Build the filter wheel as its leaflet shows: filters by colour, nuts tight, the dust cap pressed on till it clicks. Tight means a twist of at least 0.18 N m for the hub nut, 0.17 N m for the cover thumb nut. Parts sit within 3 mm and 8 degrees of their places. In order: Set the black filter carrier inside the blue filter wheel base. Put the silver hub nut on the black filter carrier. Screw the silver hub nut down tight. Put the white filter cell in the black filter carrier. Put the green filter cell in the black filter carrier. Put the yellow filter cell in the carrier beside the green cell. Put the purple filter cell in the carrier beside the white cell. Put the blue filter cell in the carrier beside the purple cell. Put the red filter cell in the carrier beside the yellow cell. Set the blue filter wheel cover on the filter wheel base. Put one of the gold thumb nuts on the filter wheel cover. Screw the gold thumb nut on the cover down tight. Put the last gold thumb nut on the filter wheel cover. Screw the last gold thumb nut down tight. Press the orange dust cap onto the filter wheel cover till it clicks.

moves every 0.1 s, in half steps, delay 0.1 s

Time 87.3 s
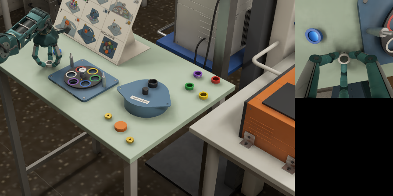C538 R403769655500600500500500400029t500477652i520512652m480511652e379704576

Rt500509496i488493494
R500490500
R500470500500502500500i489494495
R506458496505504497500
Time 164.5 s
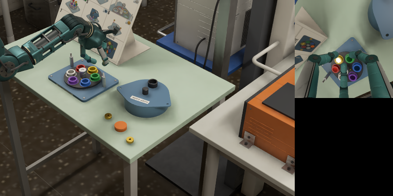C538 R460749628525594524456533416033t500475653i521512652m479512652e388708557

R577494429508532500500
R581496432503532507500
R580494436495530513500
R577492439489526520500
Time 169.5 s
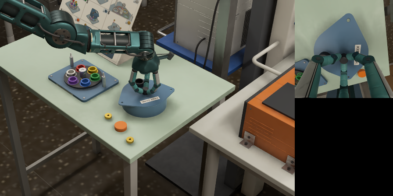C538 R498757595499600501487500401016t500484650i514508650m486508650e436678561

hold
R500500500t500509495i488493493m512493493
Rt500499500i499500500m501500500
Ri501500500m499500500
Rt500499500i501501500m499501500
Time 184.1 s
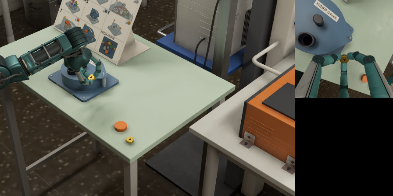C538 R447749610534590528578489439018t500484651i515509651m484509652e385709552

R452472596488472508500
R454478596483474513500t500513493i480487487m520487487
R456482595480474518500i480487487m520487487
R457486591477476519500i480487487m520487487
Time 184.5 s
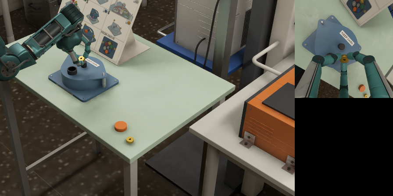C538 R436744630525594525589488456018t500484651i515509651m484509652e393705566

R460488585475478519500t500514493i480487487m521487487
R464498578473480519500i480487487m521486487
R470508571475482519500i480486487m521486487
R480524553480484518500i480486487m521486487
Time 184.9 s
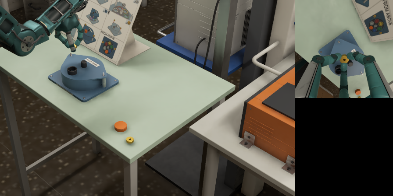C538 R428743647508599509596494472018t500484651i515509651m484509652e402693587

R489536530485488513500i480486487m521486487
R494534509492494506500i480486487m520486487
R498522500i480486487m520486487
R498510498i480486487m520486487
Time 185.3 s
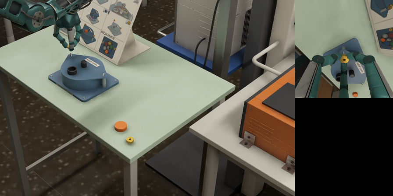C538 R425749652501600500598499479018t500484651i515509651m484509652e405685594

Ri480486487m520486487
Ri480486487m520486487
Ri480486487m520486486
Ri480486487m520486486
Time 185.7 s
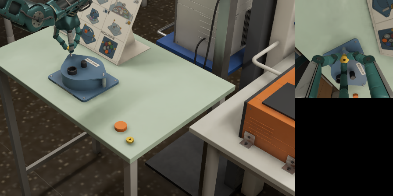C538 R425750652501600500598499479018t500484651i515509651m484509652e405685594

Ri480486487m520486487
R500500498i480486487m520486487
R500510498500500502500i480485486m520486486
R500522498i480485486m520486486
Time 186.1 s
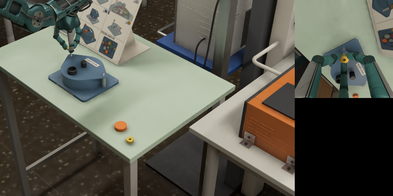C538 R425750652500600500598500479018t500484651i515509651m484509651e405685594

R500522500i480485486m520485486
R500516500i480485486m520485486
R502510500i480485486m521485486
R502508498500506500500i480485486m521485486
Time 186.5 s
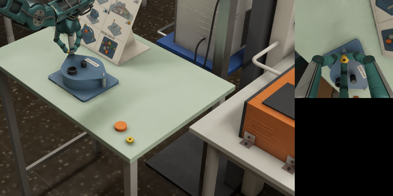C538 R425754652500600500598500479018t500484651i515509651m484509651e406684595

R502504498500546500500i480485486m521485486
R502502498500588498500i480485486m521485486
R500500498500612498500i480485487m521485486
R500500498500616500500i480485486m521485486
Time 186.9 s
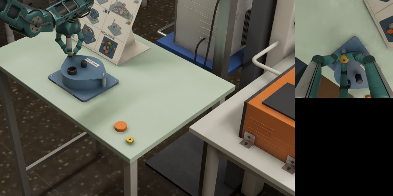C538 R426755652500600500581499442018t500483651i515509651m484509651e401693586

R500500498500618500500i480485486m520485486
R500500498500616500500i480484486m520485486
R498500498500614498500i480484487m520484487
R498500498500608498500t500512495i484487490m516487490
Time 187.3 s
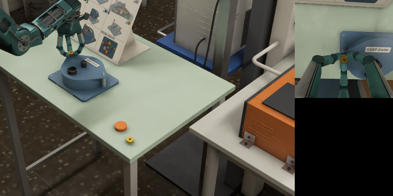C538 R426755652499600499511499401018t500483651i515509651m484509651e392701578

R498500500502572498500t500505498i494495497m507495497
Rt500499500i500500499m499500500
Ri501500500
R498502498498496500500t500498500i501501500m499501500
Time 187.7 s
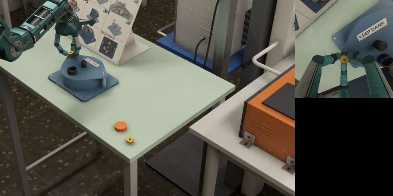C538 R426755652499600501470500405021t500482652i517510652m483510652e389702577

R500502498498460500500t500498500i501501500m498501500
R500502498498418500500t500495500i504502500m496502500
R502500500500394500500t500494500i505503500m496502500
R502500500502386500500m496502500
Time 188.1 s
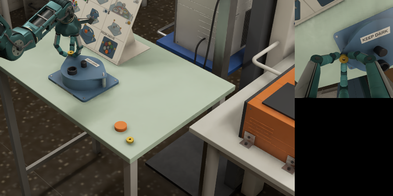C538 R425756651500600499508499400028t500478652i519511652m481511652e393700579

R502498502502384502500
R502498502500384502500t500501501i500500501m501500501
R502498502500386500500t500504501i496498501m503498501
R502500500500388502500t500505500i497498500m504498500
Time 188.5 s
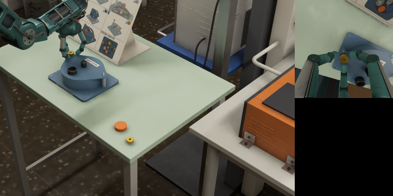C538 R426755652500600500579499439034t500475653i522513652m478512653e402691589

R500498500500422502500t500506500i495497500m505497500
R500498500500466502500t500505500i495497500m504497500
hold
R500498500500504500500t500503498i497498498m504498498
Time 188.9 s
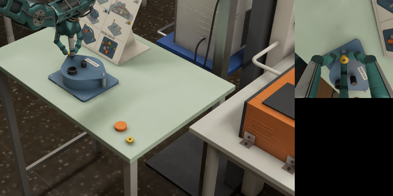C538 R426755652500600500598500480023t500481653i517510653m483510653e406684595

R500500500500540498500t500505497i495497497m507496496
R502500500500582498500t500503498i497498497m505497497
R500500498500608500500t500504498i497498498m505497497
R500498498500616500500t500506497i494497497m508495496
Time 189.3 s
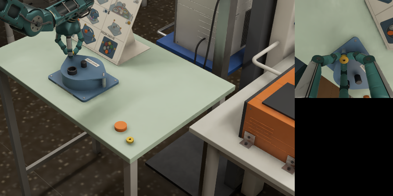C538 R426756652500600499583499444021t500482652i516509652m484510652e401693587

R500498500500616500500t500509496i491495495m511494494
R500500500500616498500t500511495i488493494m513492493
R500498500500614498500t500511495i487493494
R498498500502610498500i489493494
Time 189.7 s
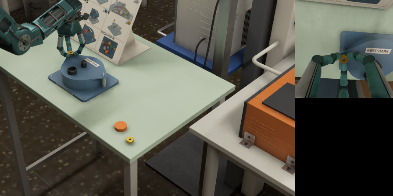C538 R426756652500600499515499401019t500482652i516509651m484509652e392701578

R498498500502578498500t500505498i495497497m506497497
R498498500502536498500t500499500i501500500m499500500
R500498500500508500500
Rt500498500i501501500m499501500
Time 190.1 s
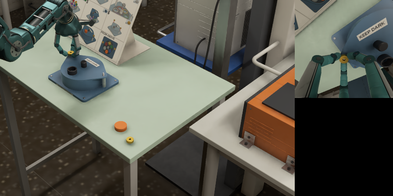C538 R426755652500600501469501405022t500481652i517510652m483510652e389702577

R500500500498468500500t500498500i502501500m498501500
R498500500498424500500t500496500i503502500m497502500
R500500500500396500500t500495500i505503500m496503500
R502500500502388502500i504502500
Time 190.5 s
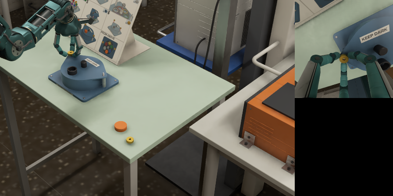C538 R425755652500600499504499400028t500478652i519511652m481511652e393700579

R502500500500386502500t500497500
R502500500500384502500t500500501i501501501m500500501
R500500500500382502500t500504500i497498501m504498500
R500500500500384502500
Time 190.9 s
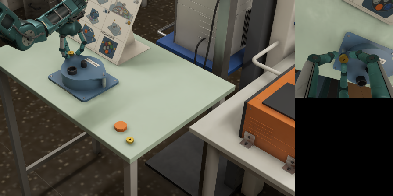C538 R426756652501600500576499435034t500475653i522513652m478512653e402691588

R498498500502414502500t500506500i496498500m505497500
R498498500500458502500t500505500i495497500m504498500
Rt500501499i498499499m502499499
Rt500505497i492495496m508496496
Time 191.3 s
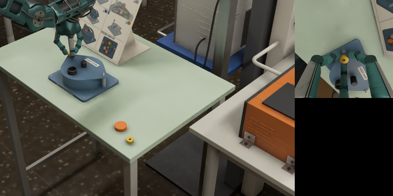C538 R425756652500600500598500480023t500481653i518510653m483510653e406684595

R502500500500530500500t500506497i491495495m509495495
R502500500500576500500t500507497i489494495m510494495
R500498500500606498500t500509496i488493494m513493493
R500498500500614498500t500510496i487493494m514492493
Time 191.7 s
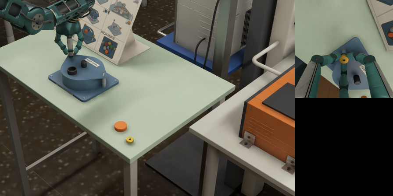C538 R426756652500600499585500448020t500482651i516509651m484509652e402692588

R500498500500616500500t500511495i486492492m516491491
R500498500502616500500t500512494i484491491m517490490
R500498500502614498500t500513494m517490490
R498498500500612498500t500512494
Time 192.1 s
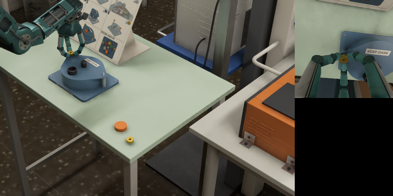C538 R426756652499600499519500402019t500483651i515509651m485509652e392700578

R498498500500588498500t500506497i492495496m509495496
R500498500502544500500t500499500i499500500m500500501
R500498500500512500500i501500500m499501500
Rt500498500i501501500
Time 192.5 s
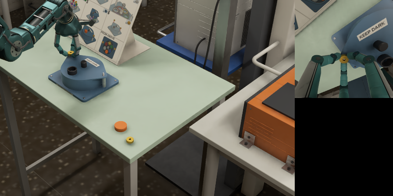C538 R426755652499600500470500405021t500481651i516510652m483510653e389702577

R498500500498476500500t500498500i502501499m499501499
R498500498500434500500t500497500i502501499m498501499
R500500498500400500500t500497500i503502500m497502500
R502502500500388500500
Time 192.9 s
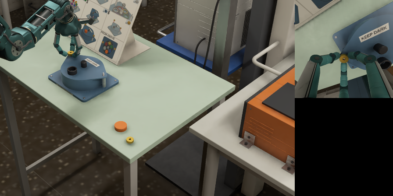C538 R426755651500600500499500400026t500479651i519511651m482511652e392701578

R502500500500384502500t500498501i503501501m497502501
R502500500500384502500t500497501
R500500502502384502500t500503501i497498501m503498501
R500500502500384502500m504498500
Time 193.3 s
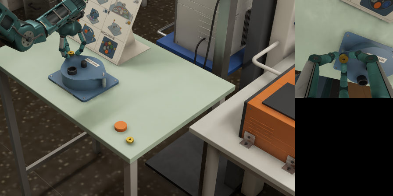C538 R426756652501600500573499432032t500476652i521512652m479512652e401692587

R500498500500406502500t500505500i496498500m505497500
R498498500500450502500t500502499i498499499m502499499
R500498500500484502500t500507497i491495496m509495496
R500498500t500511495i486492492m515492492
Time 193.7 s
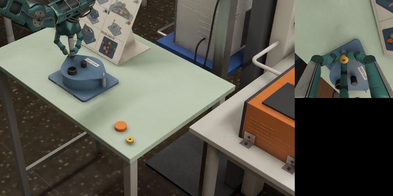C538 R425756652500600500598500479023t500481652i517510652m483510652e406684595

Rt500509496i487493493m513492493
R500500500500522498500i488493494
R500500500500566498500m512493494
R500498500500600500500t500508497i489494495
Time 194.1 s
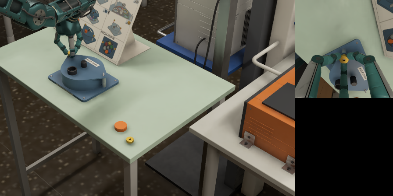C538 R426756652500600500595500469019t500483651i515509651m484509652e404688591

R500498498500614500500i489493494
R500498498500616500500t500510496i487492493m514492493
R500500500500616500500t500511495i486492492m515491492
R500500500500616498500
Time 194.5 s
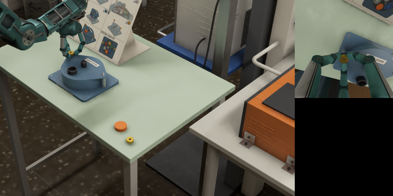C538 R426756652499600499543500410019t500482652i516509652m484509652e395699581

R498498498500612498500i486492493m514492492
R498498500500594498500t500506497i492495496m509495496
R498498500500554500500t500501499i499499499m501499499
Rt500499500i501500500m499500500
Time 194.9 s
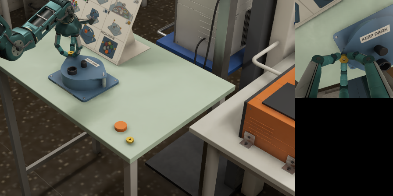C538 R426756652500600500472500404020t500483652i516509652m484509652e389702577

Rt500499500i501501500m499501500
R500500500500482500500t500498500i501501500m498501500
R500500498500442500500t500498500i502501500m498501500
R500502498500406500500t500495500i504503500m496503500
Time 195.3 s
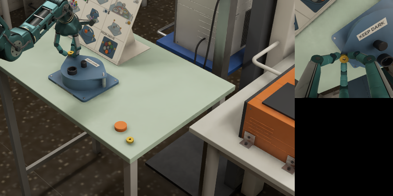C538 R426755652499600500478500402024t500480652i518510652m482510652e390702577

R500502500500390500500t500495500
R502500500500386500500m497502500
R502498500500384500500
R502500500500384502500t500503500i497498500m503498500
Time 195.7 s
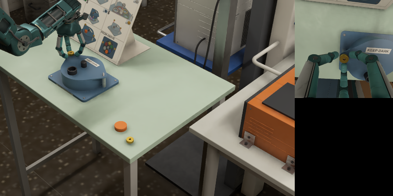C538 R426755651501600499554499416034t500475652i522513652m478512652e399696584

R500500500500384502500i496498500
R500498500500398502500t500504500i496498500m504498500
R500498502500440502500t500504500i496498500m504498500
Ri496498500m504498500
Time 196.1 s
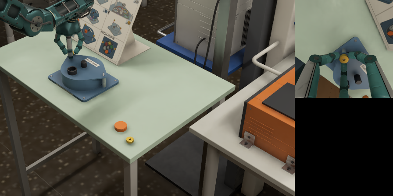C538 R426755652500600500597500476026t500479652i518511652m482511652e406684595

R500500498500498500500i499499500m501499500
R500498498500514500500t500503499i494497497m507496497
R500500500500556500500t500507496i489494493m512493493
R500500500500596500500t500508496i488493493m512493493
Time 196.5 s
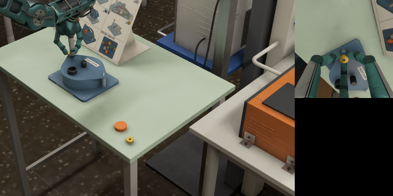C538 R426755652500600500596500472021t500481652i516509652m484509652e405687592

R498500500500614500500t500508496
R498498500500616498500t500510495i487493493m514492492
R498498500500616498500t500513494i484490491m517490490
R498498500500614498500t500515493i482489489m519489488
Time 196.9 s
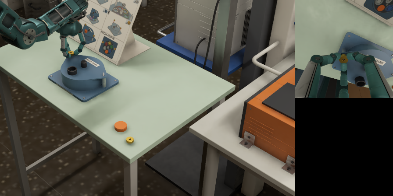C538 R426756651500600499546499411019t500482651i515509651m485509651e396698581

R498498500500612500500
R498498500502602498500t500510495i487492493m514492492
R500498502502562498500t500503499i496498498m504498498
R500498502500522498500t500499500i501500500m499500500
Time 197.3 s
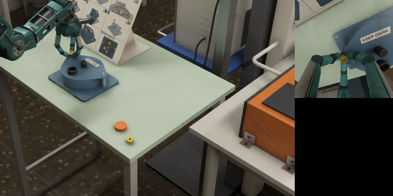C538 R426756651499600500473500404019t500482651i515509651m485509651e389702577

Rt500498500m499501500
R500500500498490500500t500498500i501501500m499501500
R500500500498452500500t500497500i501501500m498501500
R500500498500412500500i502501500m497502500
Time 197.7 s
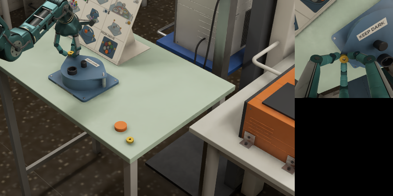C538 R426755652499600500475500403024t500480651i518510652m483510652e390702577

R500500498500390500500i502501499m498501500
R500500500500386500500
R502500502502384500500t500498500i502501500m498501500
R502500500502384502500t500500501i500500501m501499500
